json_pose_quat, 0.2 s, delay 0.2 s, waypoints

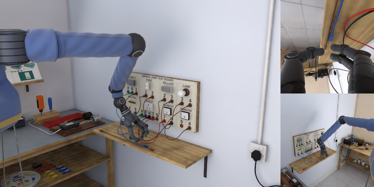R 753 -537 884, 0 -54 -84, 94 -29 20, 15, tips 0 -19 159, 15 18 160, -15 18 160. Base. Camera -832 -1059 1577, 92 31 -24, 32 -95 -1
{"arm": {"position": [0.753, -0.537, 0.884], "rotation": [0.235, 0.789, 0.546, -0.160], "gripper": 0.015, "thumb": [0.000, -0.019, 0.159], "index": [0.015, 0.018, 0.160], "middle": [-0.015, 0.018, 0.160]}, "base": [0.000, 0.000, 0.000]}

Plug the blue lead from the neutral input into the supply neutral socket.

{"arm": {"position": [0.777, -0.546, 0.836], "rotation": [0.240, 0.784, 0.550, -0.161], "gripper": 0.016, "thumb": [0.000, -0.020, 0.158]}}
